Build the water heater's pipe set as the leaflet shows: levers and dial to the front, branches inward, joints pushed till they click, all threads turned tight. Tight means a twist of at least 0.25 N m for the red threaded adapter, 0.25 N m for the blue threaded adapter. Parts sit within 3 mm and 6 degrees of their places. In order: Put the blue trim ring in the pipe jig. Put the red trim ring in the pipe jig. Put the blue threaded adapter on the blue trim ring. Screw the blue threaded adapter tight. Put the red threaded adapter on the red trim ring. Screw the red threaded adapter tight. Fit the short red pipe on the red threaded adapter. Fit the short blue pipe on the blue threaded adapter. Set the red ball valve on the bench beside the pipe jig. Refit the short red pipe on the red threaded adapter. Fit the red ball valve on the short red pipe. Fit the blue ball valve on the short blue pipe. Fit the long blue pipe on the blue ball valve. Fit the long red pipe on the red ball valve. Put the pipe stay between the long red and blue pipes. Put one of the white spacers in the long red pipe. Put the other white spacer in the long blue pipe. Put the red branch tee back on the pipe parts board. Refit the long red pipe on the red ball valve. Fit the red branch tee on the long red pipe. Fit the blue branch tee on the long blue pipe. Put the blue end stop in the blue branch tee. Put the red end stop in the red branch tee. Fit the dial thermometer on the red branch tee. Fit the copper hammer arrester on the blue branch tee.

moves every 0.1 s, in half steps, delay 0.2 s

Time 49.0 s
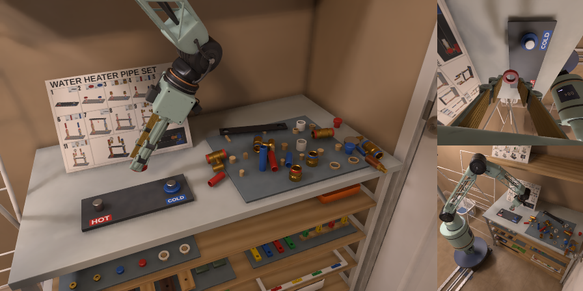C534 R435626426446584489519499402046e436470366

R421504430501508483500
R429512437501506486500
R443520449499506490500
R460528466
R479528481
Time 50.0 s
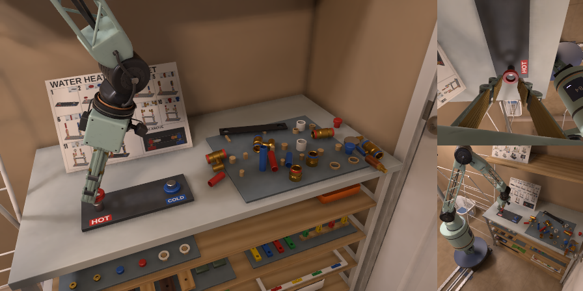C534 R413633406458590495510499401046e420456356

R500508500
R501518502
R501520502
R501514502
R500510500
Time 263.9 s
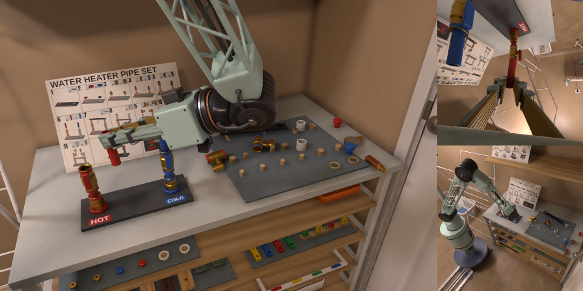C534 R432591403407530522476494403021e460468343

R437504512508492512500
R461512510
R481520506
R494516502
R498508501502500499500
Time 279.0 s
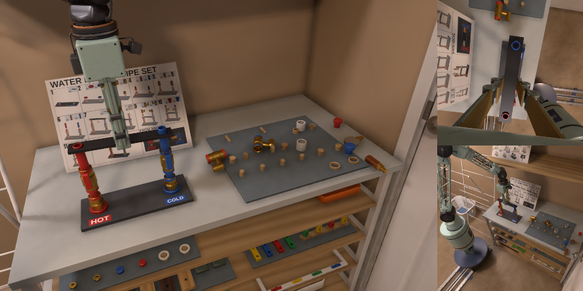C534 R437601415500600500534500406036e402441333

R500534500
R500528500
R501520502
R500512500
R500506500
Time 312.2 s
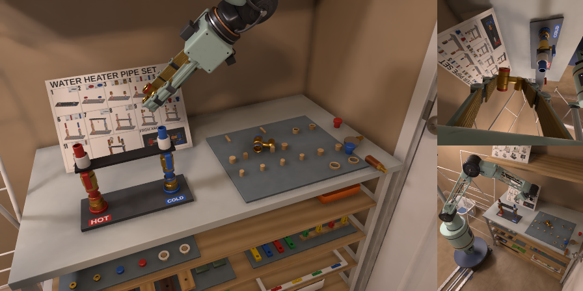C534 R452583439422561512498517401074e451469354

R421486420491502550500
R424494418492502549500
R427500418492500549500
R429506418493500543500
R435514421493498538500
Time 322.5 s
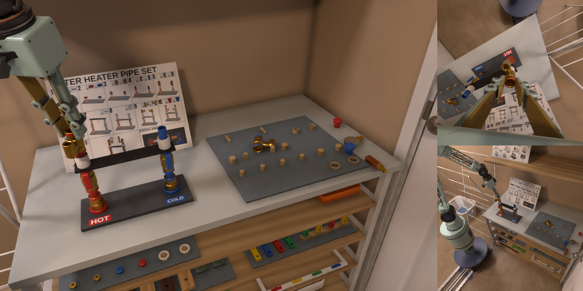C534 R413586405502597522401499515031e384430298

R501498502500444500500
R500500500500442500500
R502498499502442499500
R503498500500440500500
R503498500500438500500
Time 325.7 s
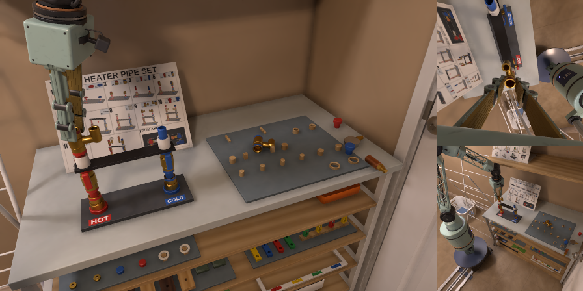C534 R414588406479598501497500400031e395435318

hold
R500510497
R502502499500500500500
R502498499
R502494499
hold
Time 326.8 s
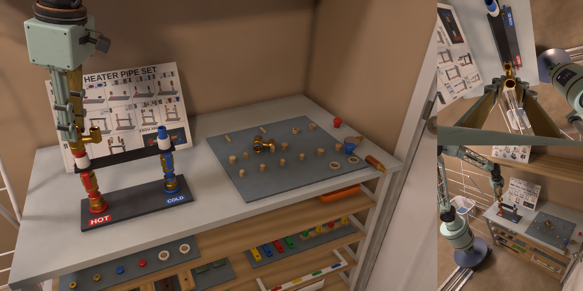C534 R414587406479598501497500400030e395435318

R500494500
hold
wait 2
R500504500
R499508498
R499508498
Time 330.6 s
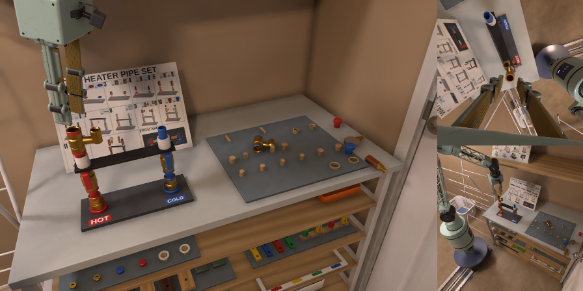C534 R417575406472596504486500401043e396434312

R531504497506498550500
R531508497506498550500
R529510496506498550500
R523514499505498543500
R514516498503498534500
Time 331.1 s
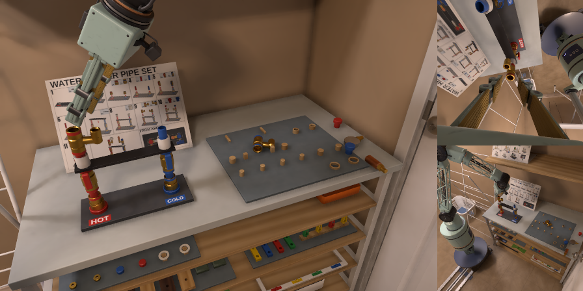C534 R425576405435576509488501401048e419442325

R499516498501500523500
R490516501500500513500
R489512499
R496506501
hold
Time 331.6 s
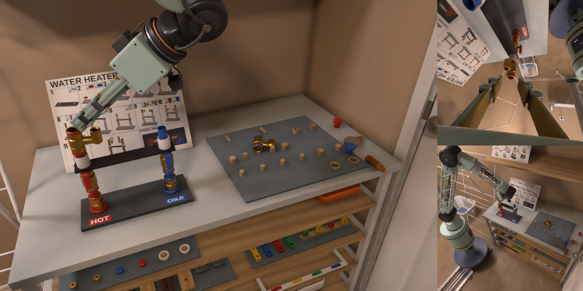C534 R426579405422562510489501401048e431448332

hold
R489508502497502500500
R479518503
R471524504
R473522502500502500500
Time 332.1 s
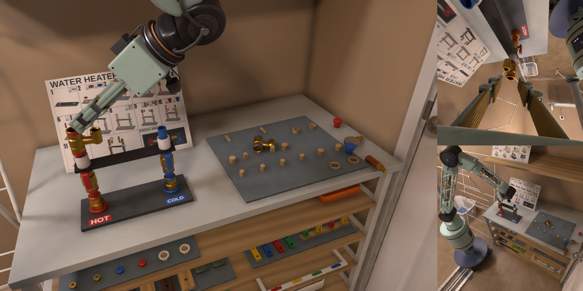C534 R423581405422562509488500401048e430449333

R477518501
R480516501
R486512502
R489508502
R496504501
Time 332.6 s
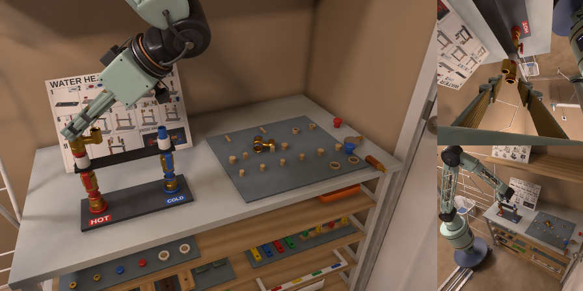C534 R417586406422562510487500401048e429449335

hold
hold
R500500500500502500472
hold
hold
hold
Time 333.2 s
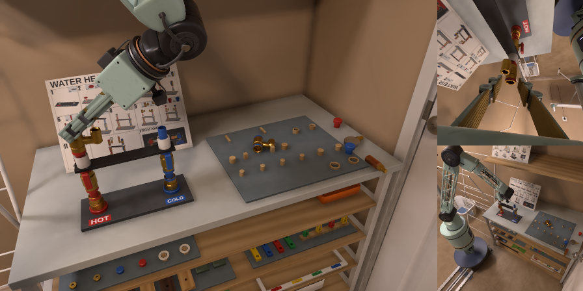C534 R417587406423562511486500401048e429449335

hold
hold
hold
hold
R497496500498496494500
R493494501499490490500
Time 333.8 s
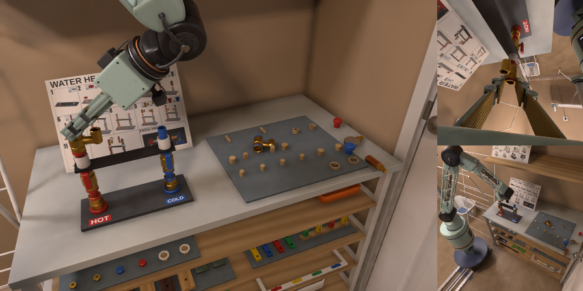C534 R417587406422562511486500401031e429449335

R493494504499486490500
R497496503500488497500
R500500500498492501500
R502500499
R500500500501500502500
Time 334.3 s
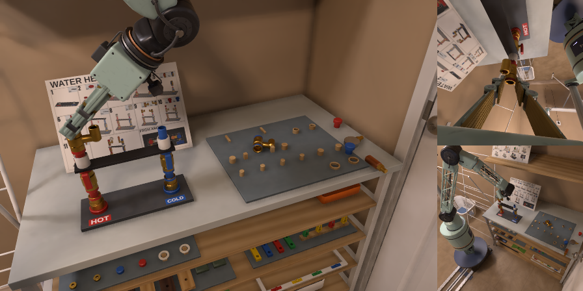C534 R416586406426567503495499400031e426449337

R500498500
hold
hold
R500500500
hold
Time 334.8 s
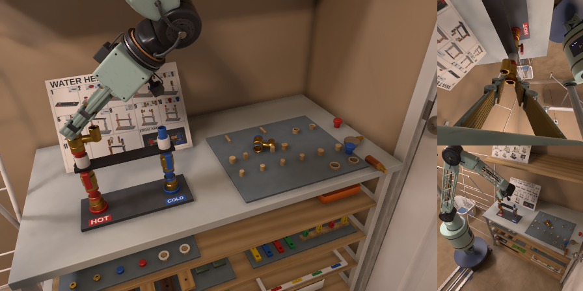C534 R416586406425566503496500400031e426449337

R500504500
R497506500
hold
hold
R499508498499500498500
R497512500500500497500
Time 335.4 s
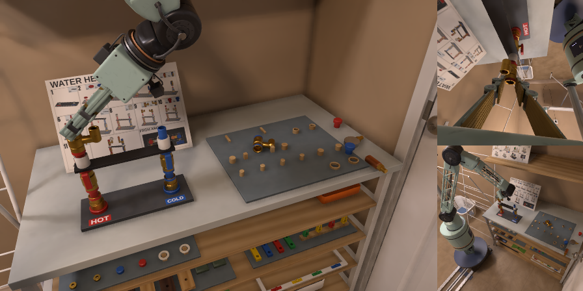C534 R416586406425566503496500400031e426449337

R496516501499500496500
R494520500
hold
R497518500
hold
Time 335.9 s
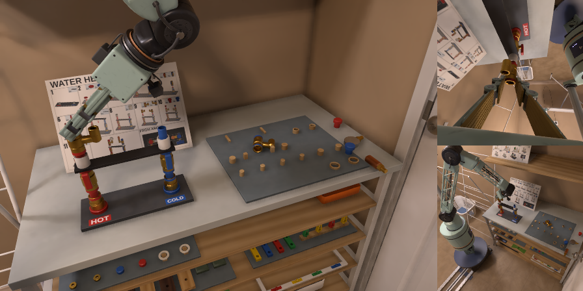C534 R415587406425567503496500400031e426449337

hold
R500508500499500498500
R503502500498500501500
R503498500
R503496500
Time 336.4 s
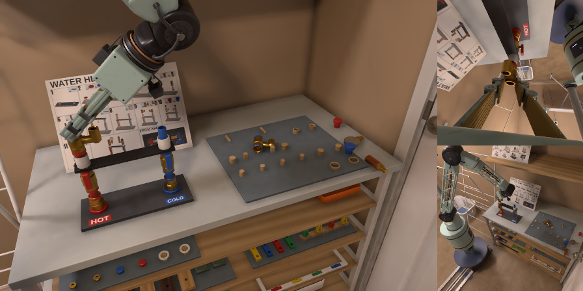C534 R416587406425566503496500400030e427449337

R502494499500500500500
hold
R500498500
hold
hold
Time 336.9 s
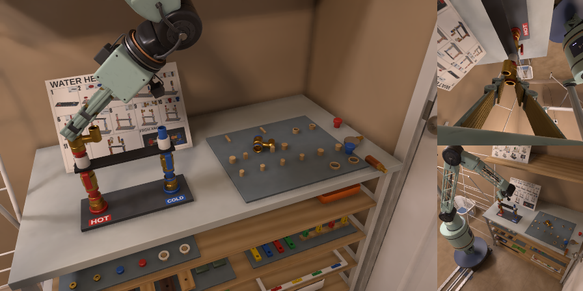C534 R416587406425566503496500400030e427449337

R500502500
hold
R500502500
hold
hold
R500500500499500498513
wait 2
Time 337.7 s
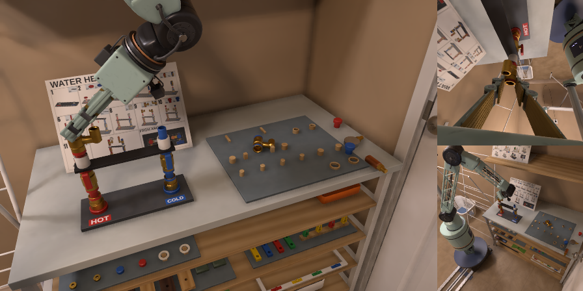C534 R416587406425566503496499400030e427449338

hold
hold
hold
R507494499
R517484498
R523478499502502496500
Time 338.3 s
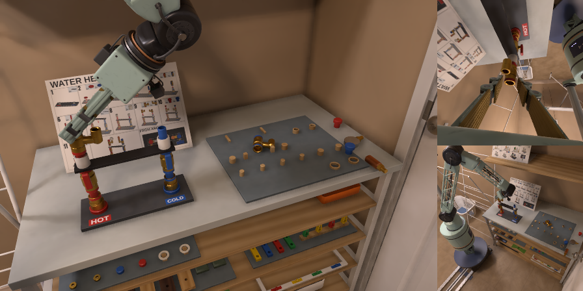C534 R417586406425566503496499400044e427449337

R518478500501502489500
R508478501498502476500
R498482501496504461500
R489480499495504449500
R483482499494506441500
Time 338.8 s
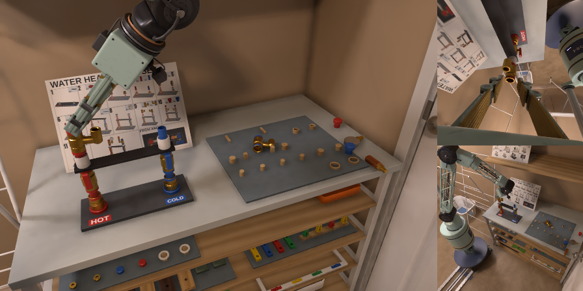C534 R420582406436577503493499400044e418443330

R480484501494506441500
R480486501495506446500
R481488503497506450500
R483494502498504454500
R484500500499502462500
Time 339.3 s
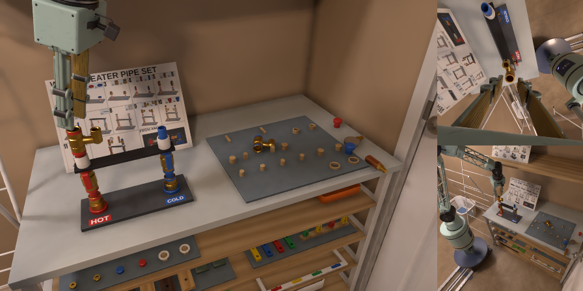C534 R415578406479598501487498401044e394434313

R489506502499502474500
R493512501501502486500
R497512500500500494500
hold
hold
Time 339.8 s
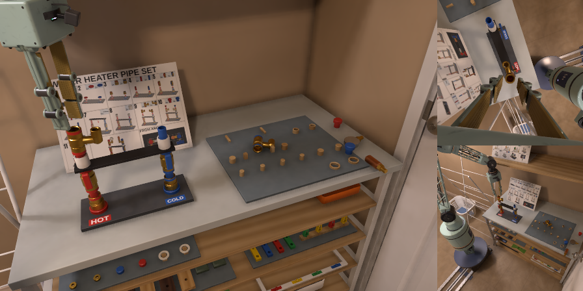C534 R413579407500600500485500401044e387432310

hold
R500500500500500500460
R500500500500500500460
R500500500500500500460
R502500499500500500463
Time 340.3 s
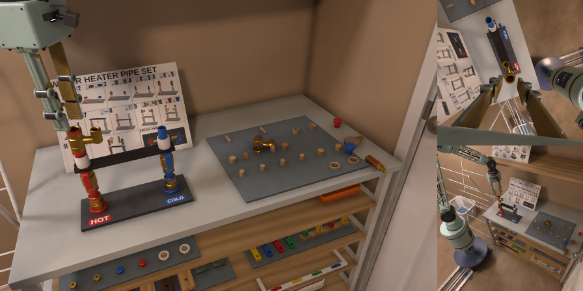C534 R413580407500600500486500401037e387432310

hold
R500500500
hold
R500506500
R502512499500502500500
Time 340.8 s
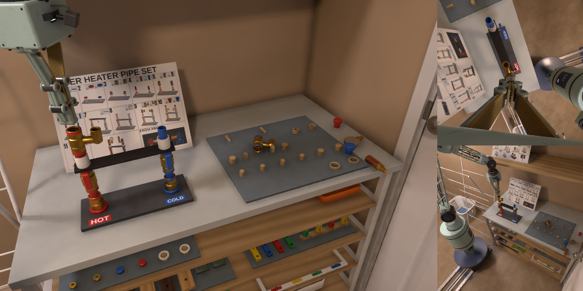C534 R413580407500600500486500401000e387432310

R502516499
R500514500
R500512500
R500512500
R500508500
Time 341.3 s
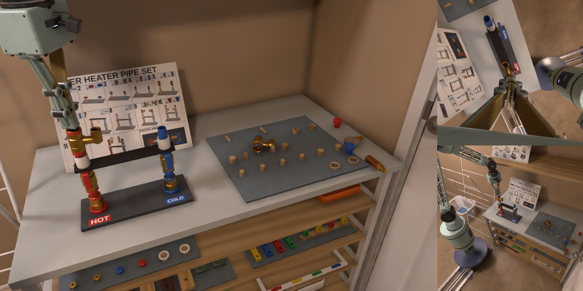C534 R413583406500600500485500401000e387433312

hold
hold
R501510502
R501516502
R501522502
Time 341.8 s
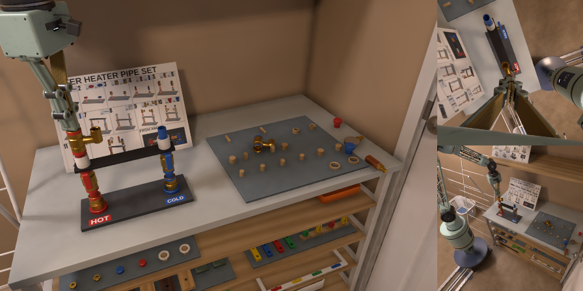C534 R413584406500600500485500401000e387433312

R503528500
R503530500
hold
R503522500
R503514500
R503508500
R503504500
hold
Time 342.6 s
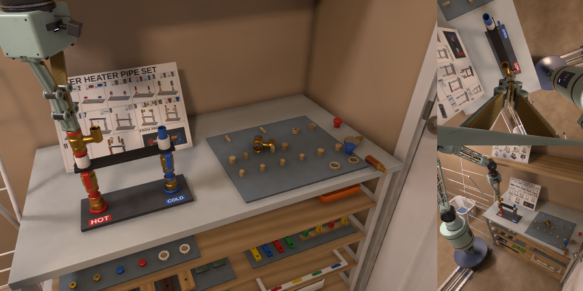C534 R413584406499600500485500401000e387433312

R501504502
hold
hold
R503490500500500500500
R503478500500500503500
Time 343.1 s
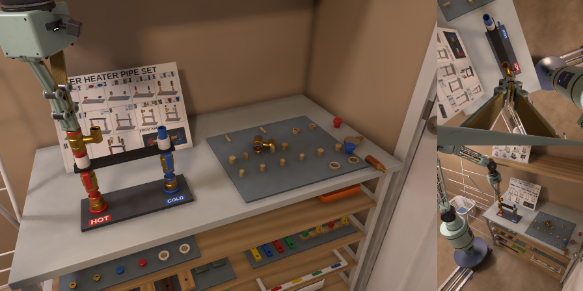C534 R413584406500600500485500401000e387433312

R506474500502500511500
R510480499503498521500
R517484498505498533500
R520486499504498541500
R526490499505498546540
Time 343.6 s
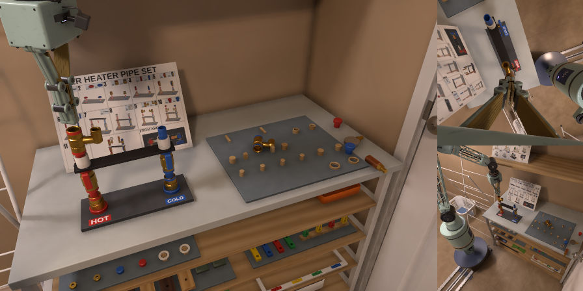C534 R415578406486599502486500401000e391433311

R528494499505496549540
R530494498506496550540
R530498498505498551540
R530500498505498551527
R526506499504498544500
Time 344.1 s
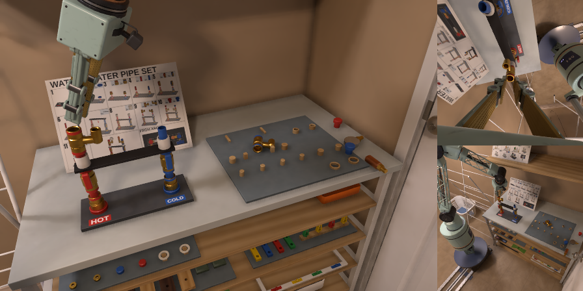C534 R422576405443582506488500401042e410438321

R517510498503498534500
R500514500503498521500
R493516501500498513500
R489510499
hold
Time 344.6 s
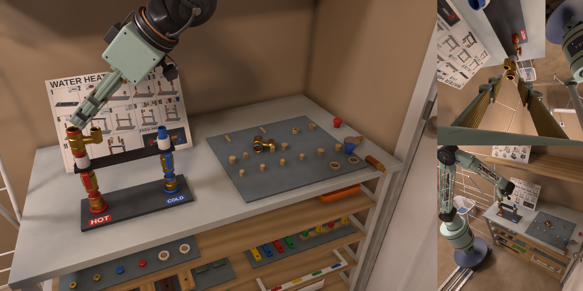C534 R425578405426567508490500401048e427446331

hold
hold
R491510502498500504500
R484522506498500507500
R480528507497500508500
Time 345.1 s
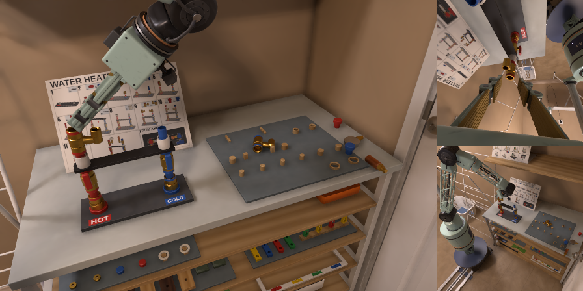C534 R424579405426566507490499400048e427447332

R479526503497500505500
R480520501
R483516502
R487512500500500500500
R490510501
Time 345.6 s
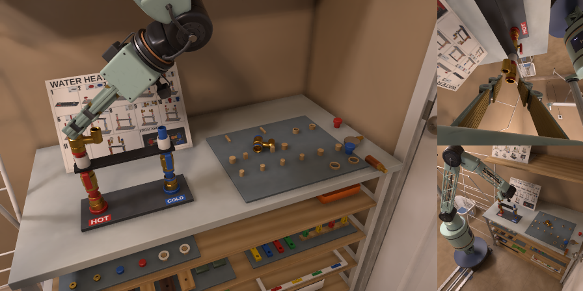C534 R418585407423563506490497401048e429450337

R493506501
hold
hold
R502500499500500500472
hold
R500500500
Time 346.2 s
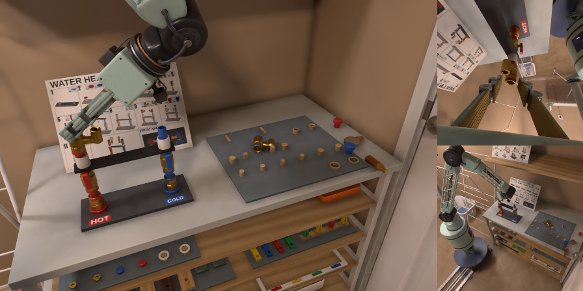C534 R417587407423563505490497401048e429450338

hold
hold
hold
hold
hold
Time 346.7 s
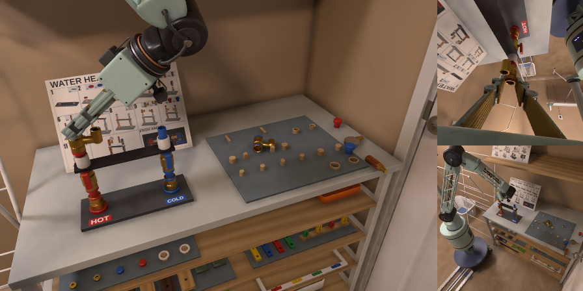C534 R417587407423563505490497401031e429450338

R500488500
R500474500
R500466500
R503464503
R513470512
R526478527
R546488547
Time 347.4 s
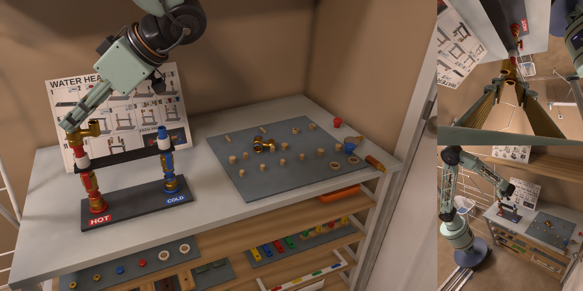C534 R418579407423564505490497401031e426448334

R562496563501500502500
R574506571503500500500
R577512571503500500500
R581518573
R581520573504502499500
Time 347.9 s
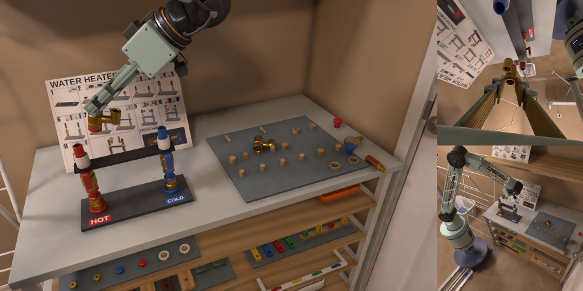C534 R434579423423564503493496400030e437457346

R583524571504502499500
R584526567
R585530564504502499500
R585532562504500499500
R586536560
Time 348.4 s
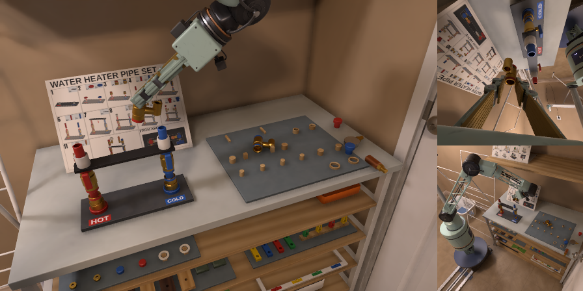C534 R454584439424565503494497400030e452475360

R588540559
R588544553504502499500
R589548548
R589552539504502499500
R590556534
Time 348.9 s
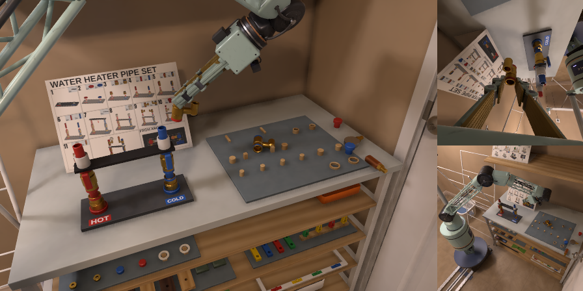C534 R477594454425566502496498400030e468498373

R586564523504502499500
R583570513
R575576498503500500500
R568578487502500499500
R548574479
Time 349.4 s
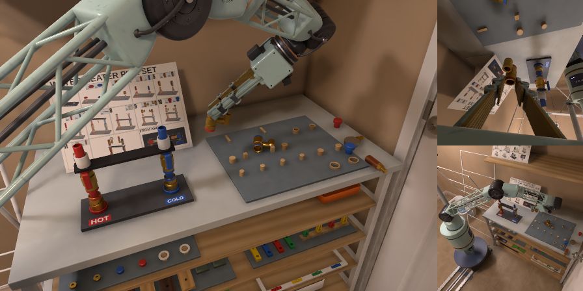C534 R499610461425566502496499400030e483524379

R531562478
R515548484
R506530492
R503514497
hold
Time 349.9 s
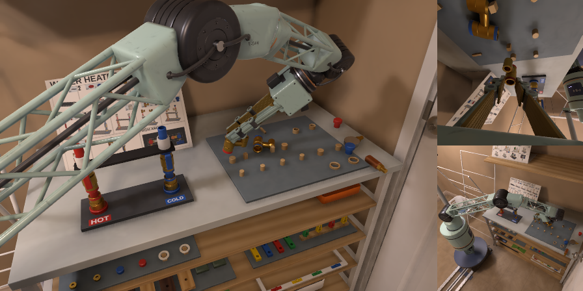C534 R508626456425566503496500400030e489534378

hold
hold
R501506502
R504514505502500499500
R503516503
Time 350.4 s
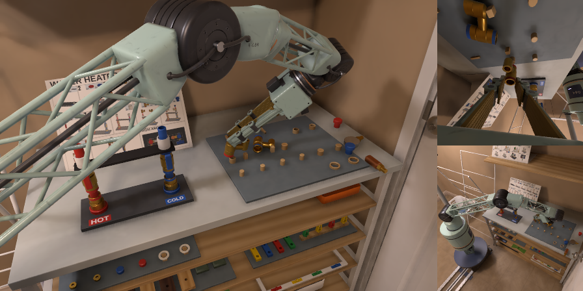C534 R509628456426567503496499400030e489534378

R503512500
R503510500
R501514502500500500500
R500520500
R500526500
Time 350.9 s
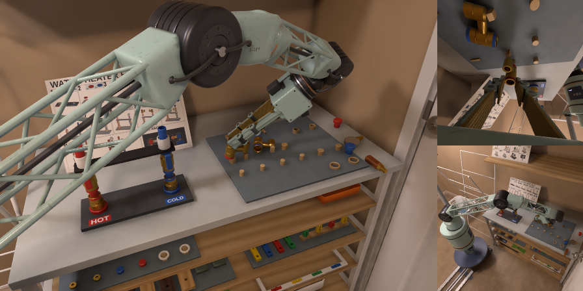C534 R509630457425566503496500400030e490537379

R500530500
R498534501
R497534500
hold
hold
